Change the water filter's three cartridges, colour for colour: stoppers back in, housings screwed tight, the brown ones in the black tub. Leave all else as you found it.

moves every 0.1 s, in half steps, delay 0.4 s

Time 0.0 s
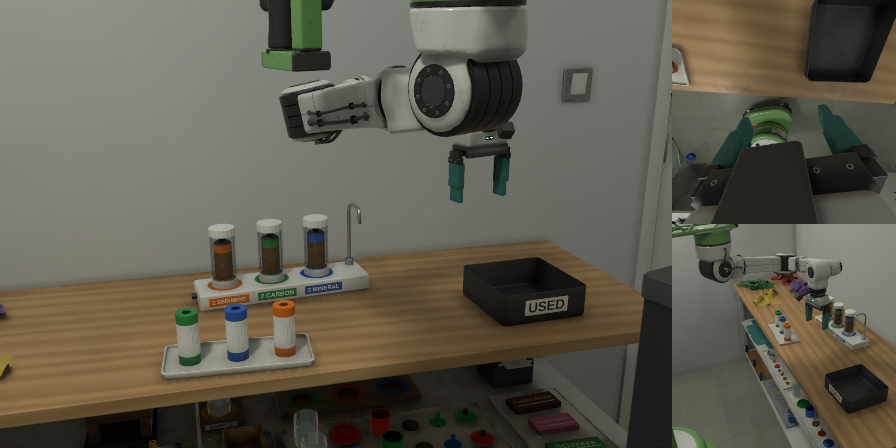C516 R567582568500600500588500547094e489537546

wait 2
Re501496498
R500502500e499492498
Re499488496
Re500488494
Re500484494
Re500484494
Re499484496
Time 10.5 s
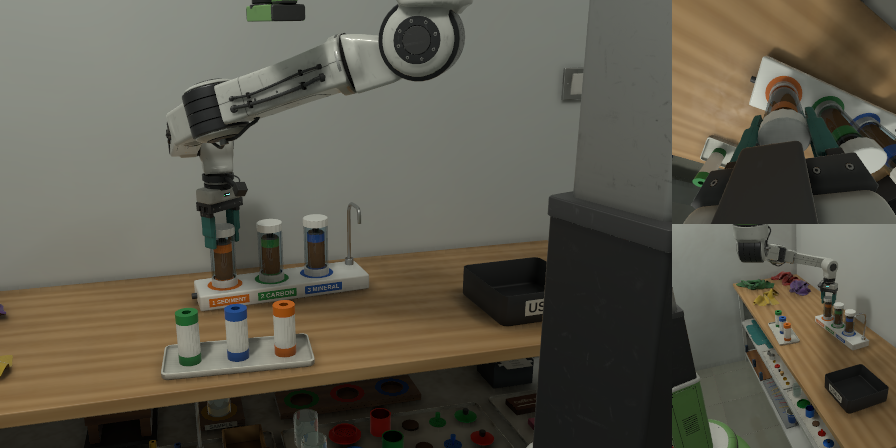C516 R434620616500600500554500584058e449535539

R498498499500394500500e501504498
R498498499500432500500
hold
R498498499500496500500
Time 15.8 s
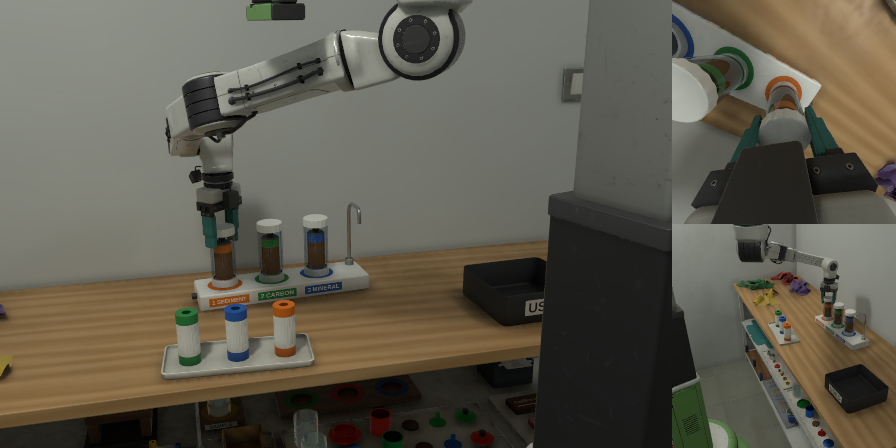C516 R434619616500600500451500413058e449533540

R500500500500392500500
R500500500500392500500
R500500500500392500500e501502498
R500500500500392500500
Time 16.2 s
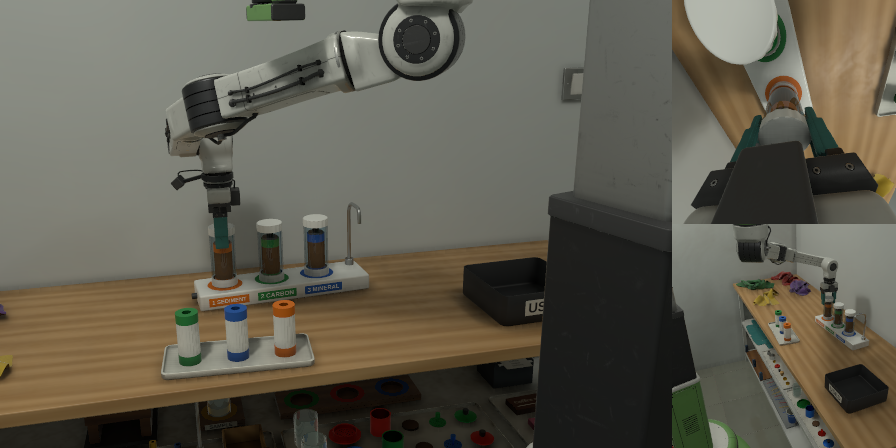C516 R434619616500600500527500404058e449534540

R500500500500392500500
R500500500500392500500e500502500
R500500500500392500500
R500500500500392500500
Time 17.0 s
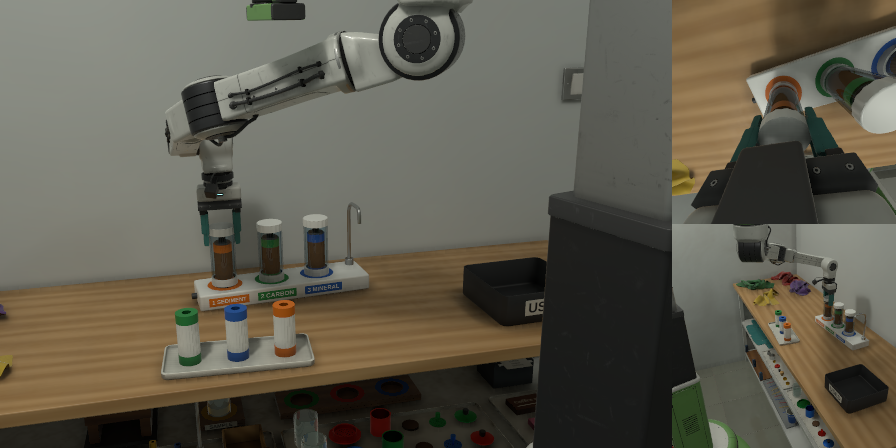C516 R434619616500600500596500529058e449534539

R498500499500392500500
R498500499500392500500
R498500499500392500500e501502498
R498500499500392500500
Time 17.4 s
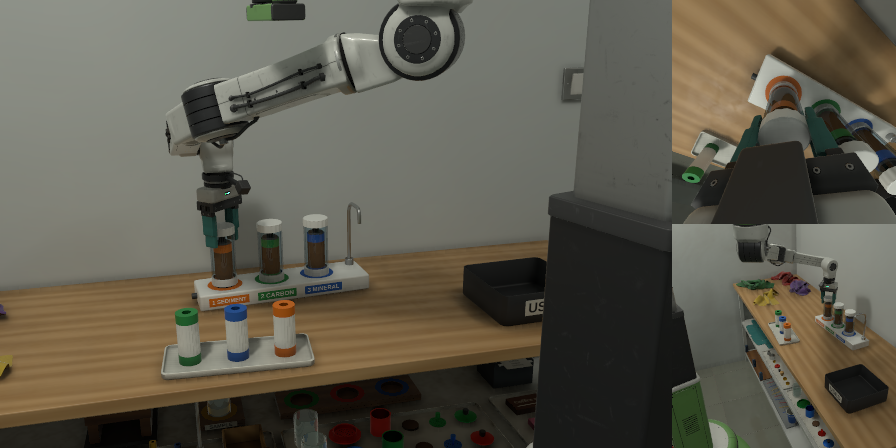C516 R434619616500600500546500589058e449535539

R498500499500392500500
R498500499500416500500
R499500498500458500500e498496499
hold
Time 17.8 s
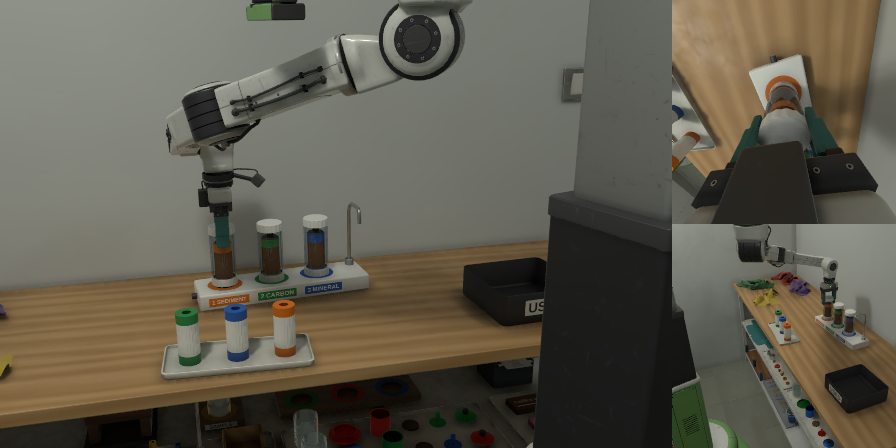C516 R434619616500600500479500598058e449536539

hold
hold
R499500498500500500510
R499500498500500500509
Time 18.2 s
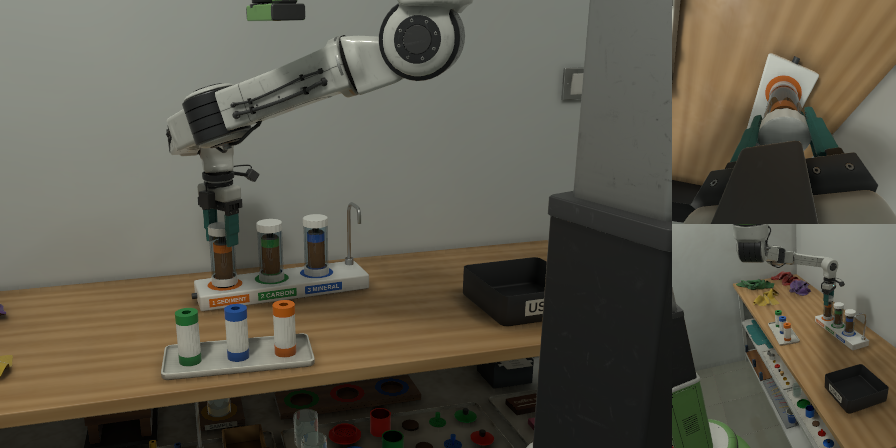C516 R434619617500600500422500563058e449537538

hold
hold
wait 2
R502498501500524500500
R502498501500568500500
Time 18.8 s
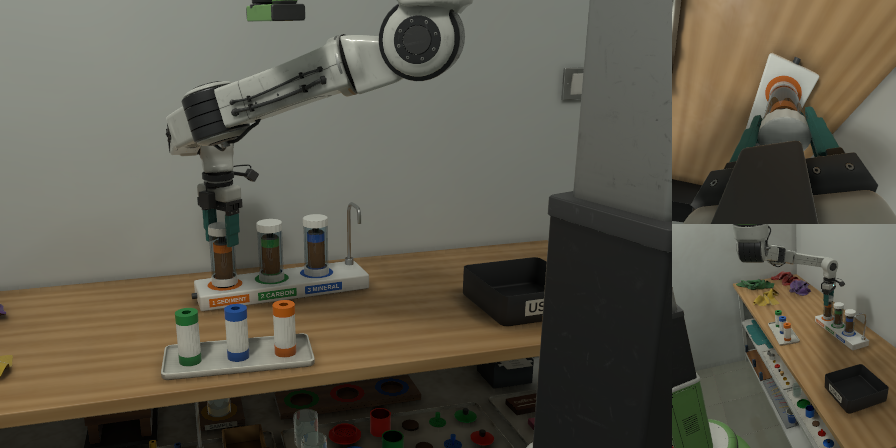C516 R434619616499600500422500562064e449536539

R500500500500600500500
R500500500500612500500e499494504
R500500500500612500500
R500498500500612500500
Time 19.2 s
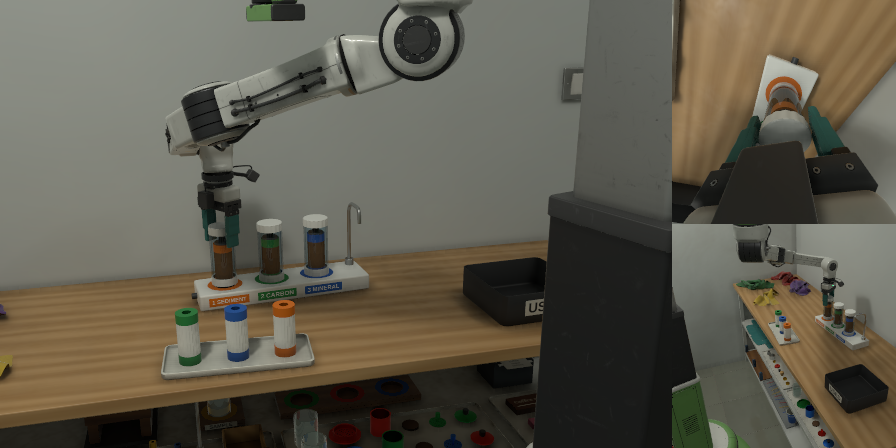C516 R434619616500600500431500572067e449536538

R500500500500612500500e499494504
R500498500500612500500
R500498500500612500500
R502500501500612500500e499494504
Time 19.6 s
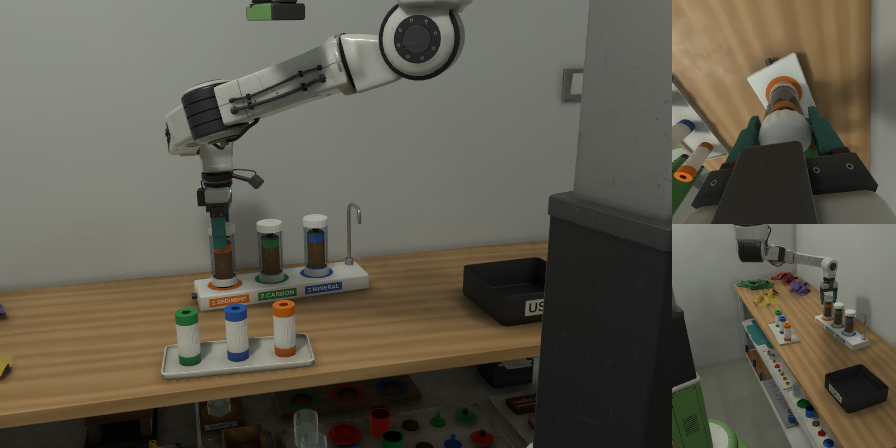C516 R434619616500600500494500600067e449536538

R500500500500612500500
R500498500500612500500
R501498498500610500500e499498504
R501500498500612500500
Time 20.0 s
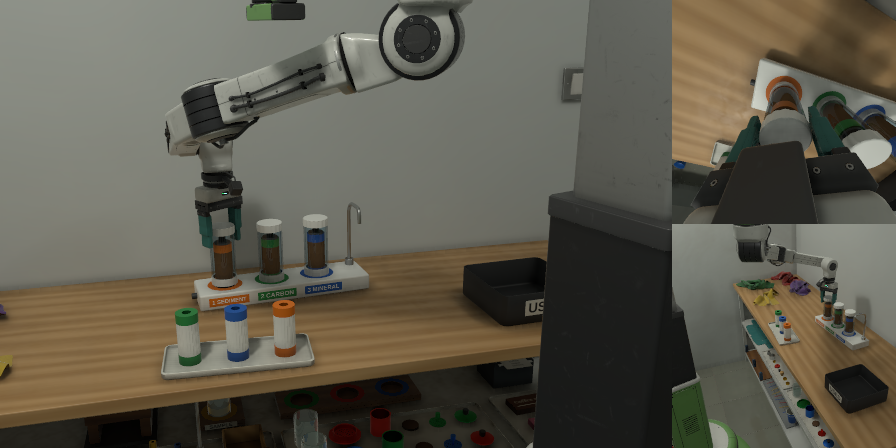C516 R434619616500600500577500564067e449535539

R500500500500612500500e499492502
R502500501500612500500
R500498500502612501500
R500500500502612501500e498496499
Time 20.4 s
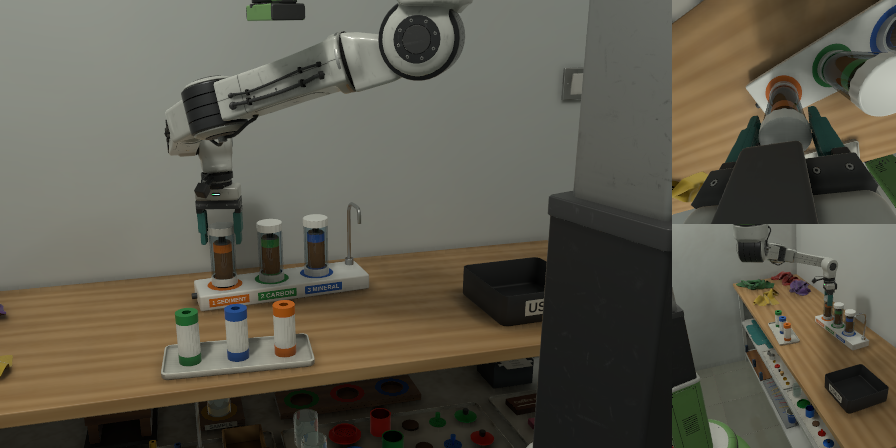C516 R434619616500600500599500488067e449534539

R498500499500612500500
R500498500500612500500
R500498500500610500500e499496502
R500498500500610500500
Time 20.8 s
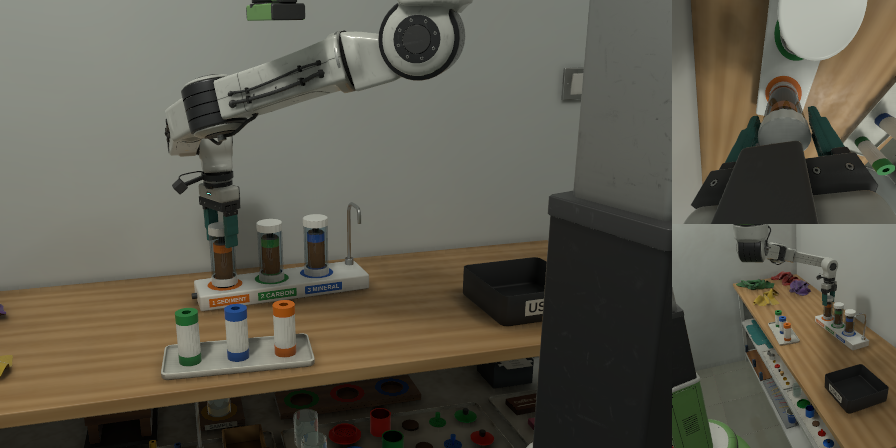C516 R434619616500600500558500419067e449534539

R502498501500588500500
R501500498500544500500
hold
hold
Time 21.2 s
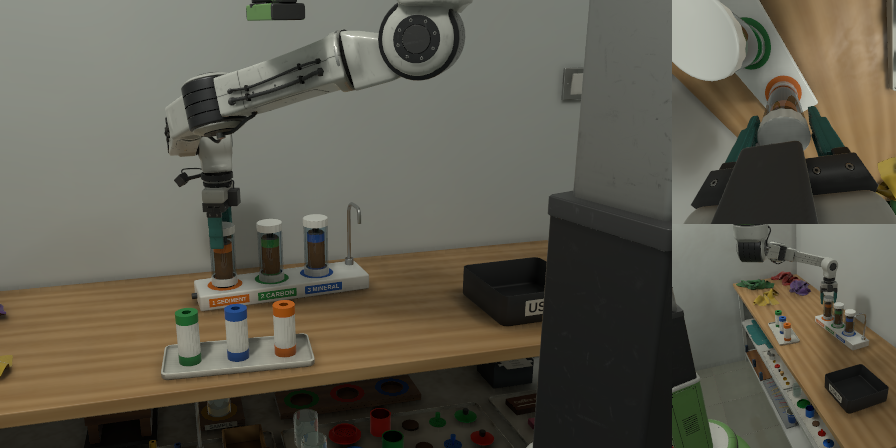C516 R434619616500600500480500402067e449533540

hold
R502500501502500501460
R502500501502500501460
R500498500500500500460
hold
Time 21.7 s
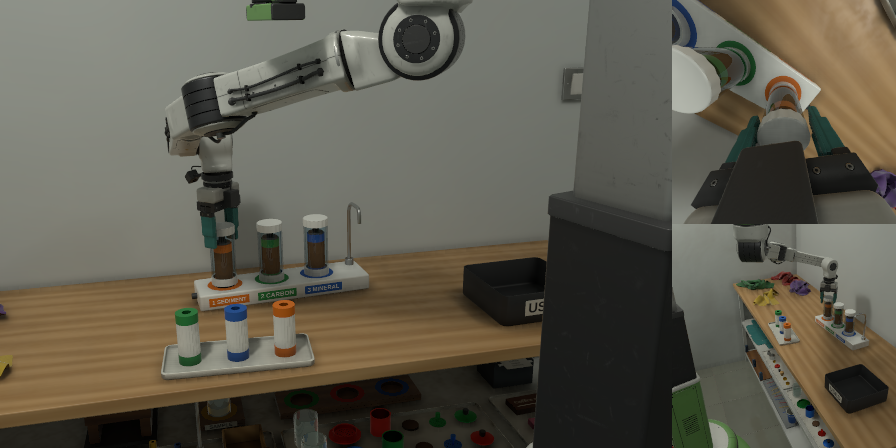C516 R434619616500600500452500412067e449533540

R500498500500500500460
R501500498500500500490
R500500500500476500490
R501500498500434500490e498496499
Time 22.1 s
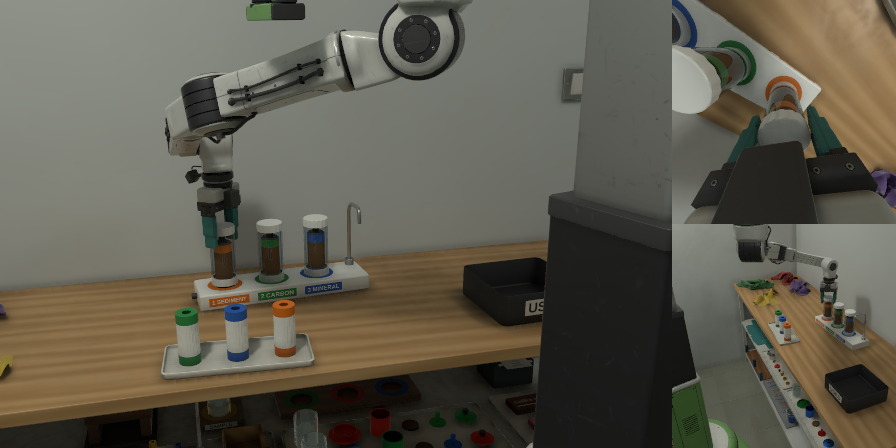C516 R434619616500600500452500412060e448533540

R501498498500404500500
R500498500500394500500
R500498500500392500500e501500498
R500498500500392500500
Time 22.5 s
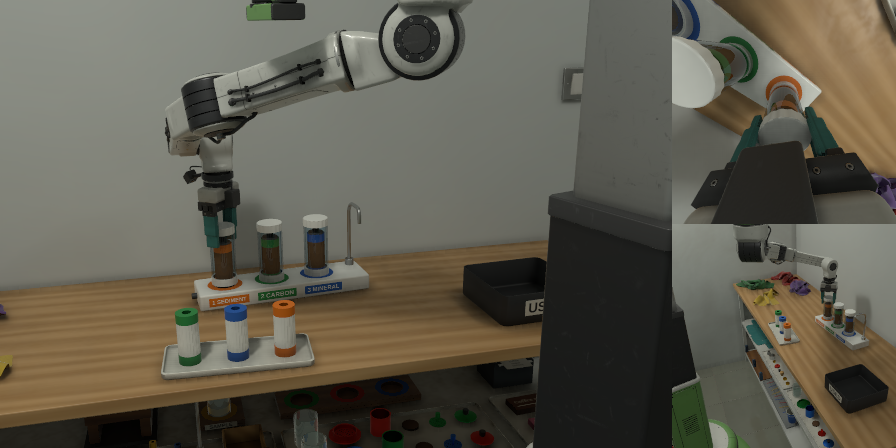C516 R434619616500600500464500407058e449533540

R500498500500392500500
R500498500500392500500e500502500
R500498500500392500500
R500498500500392500500e500500500
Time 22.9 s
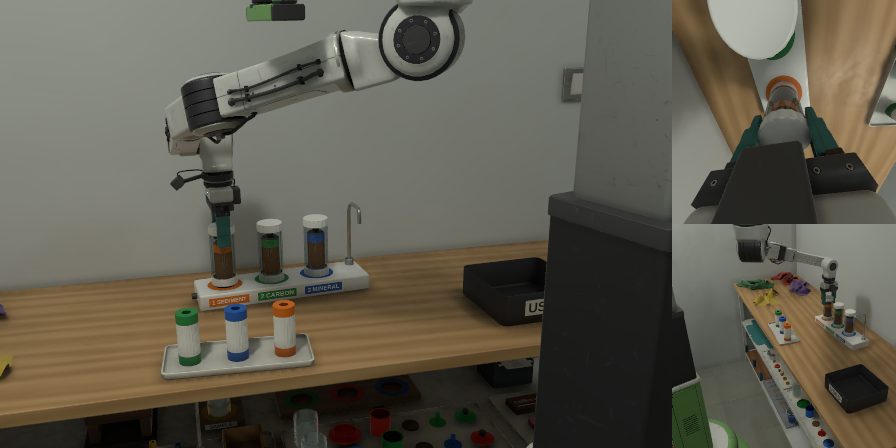C516 R434619616500600500540500408058e448533540

R500500500500392500500
R500500500500392500500
R500500500500392500500e501500498
R500500500500392500500
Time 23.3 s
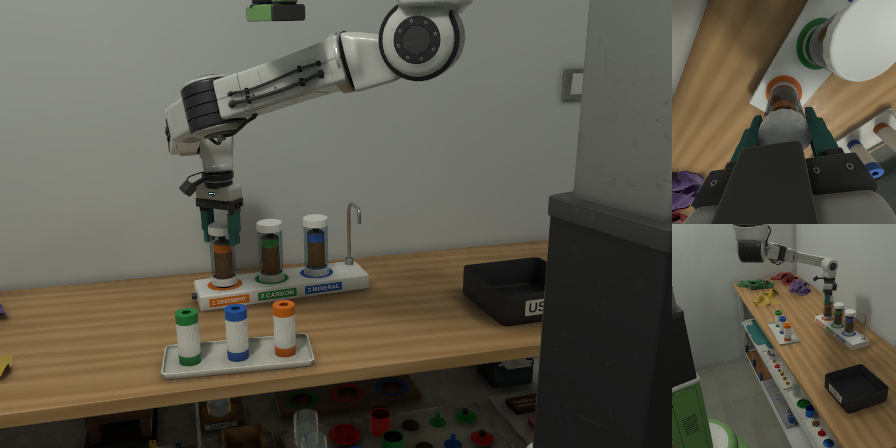C516 R434619616500600500593500464058e448533539

R500500500500392500500
R500498500500392500500e501502496
R500498500500392500500
R498498499500392500500
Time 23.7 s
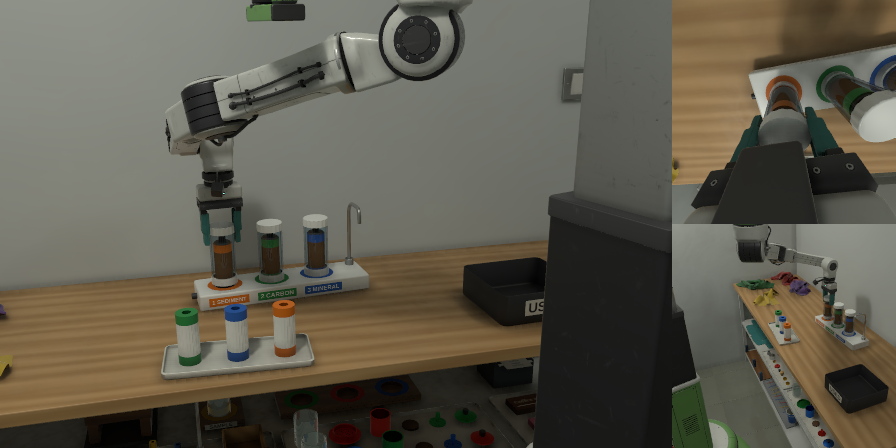C516 R434618616500600500591500541058e449534539

R498498499500392500500e501502498
R498498499500392500500
R500498500500392500500
R498498499500392500500e501502498
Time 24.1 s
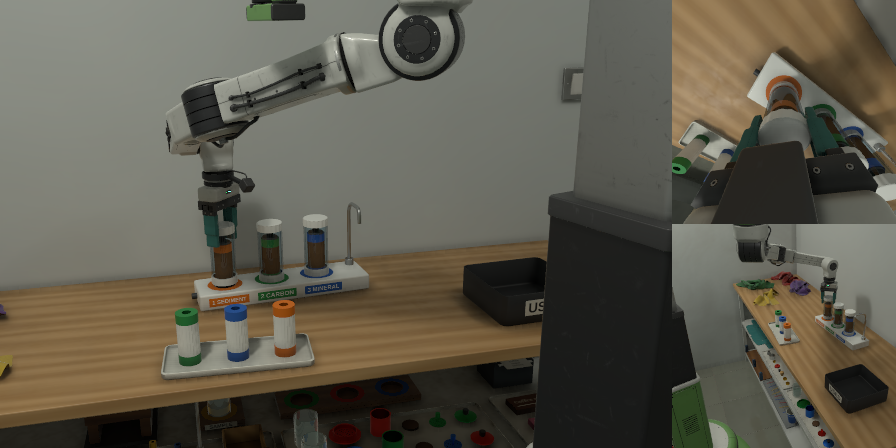C516 R434618616500600500543500590058e449535539

R498498499500392500500
R498498499500394500500
R498500499500416500500e501502498
R498500499500458500500
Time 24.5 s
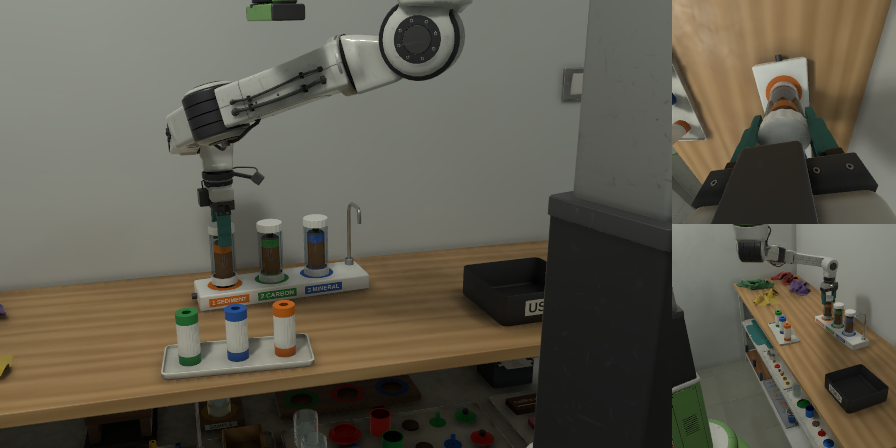C516 R434618616500600500457500590058e449536539

hold
hold
R499500498500500500510
R499500498500500500509
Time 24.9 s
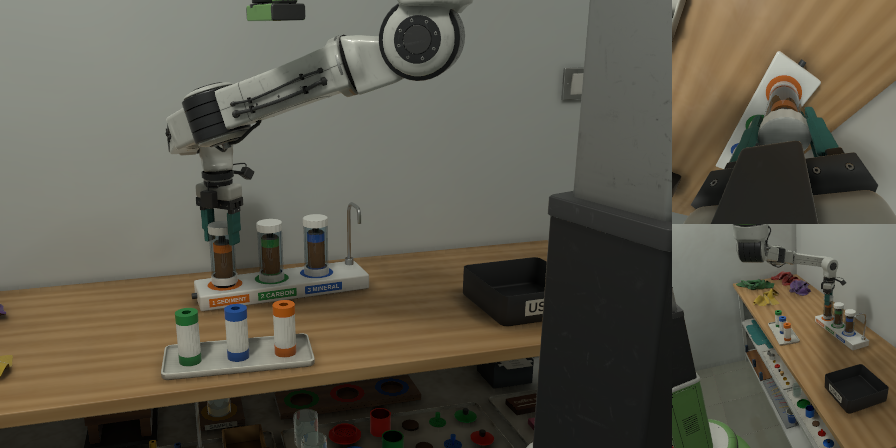C516 R434618616500600500412500548058e449537538

hold
hold
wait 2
R502498501500508500500
R502498501500546500500
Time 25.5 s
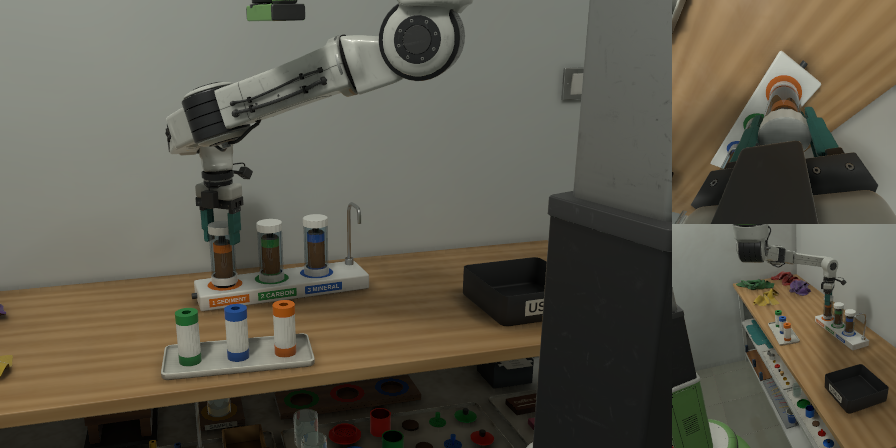C516 R434618616500600500410500543058e449537538

R502500501500588500500
R500500500500608500500e499496502
R500500500500612500500
R500498500500612500500e498490501
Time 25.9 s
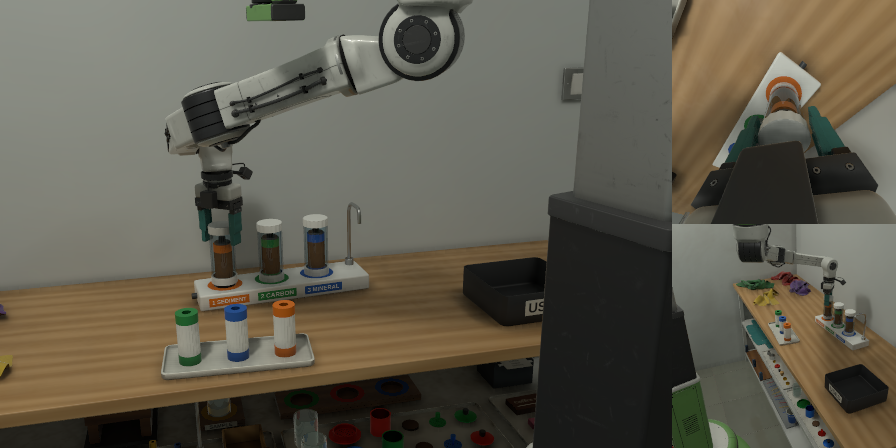C516 R434618616500600500412500548067e449537538

R502500501500612500500
R500498500500612500500
R500500500500612500500e498490499
R500500500500610500500
